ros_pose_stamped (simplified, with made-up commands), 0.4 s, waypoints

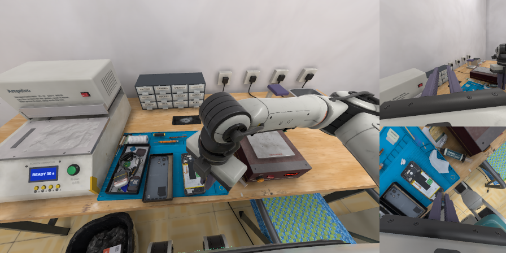R 290 -70 92, 0 0 -100, -80 -60 0, 9. L 377 344 355, 73 -68 1, -68 -73 0, 24. Base. Head -5 46. Camera 150 -7 479, 70 -6 -72, -9 -100 0
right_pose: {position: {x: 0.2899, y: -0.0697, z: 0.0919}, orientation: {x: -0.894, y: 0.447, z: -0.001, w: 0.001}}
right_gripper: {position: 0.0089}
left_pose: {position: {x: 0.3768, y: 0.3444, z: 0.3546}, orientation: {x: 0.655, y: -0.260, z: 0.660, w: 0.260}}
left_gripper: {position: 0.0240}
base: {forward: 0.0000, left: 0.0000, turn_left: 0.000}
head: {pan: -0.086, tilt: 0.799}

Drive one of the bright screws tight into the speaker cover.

right_pose: {position: {x: 0.2899, y: -0.0697, z: 0.0939}, orientation: {x: -0.890, y: 0.455, z: 0.000, w: 0.002}}
right_gripper: {position: 0.0000}
left_pose: {position: {x: 0.3771, y: 0.3444, z: 0.3542}, orientation: {x: 0.655, y: -0.260, z: 0.660, w: 0.260}}
base: {forward: -0.0001, left: 0.0000, turn_left: 0.000}
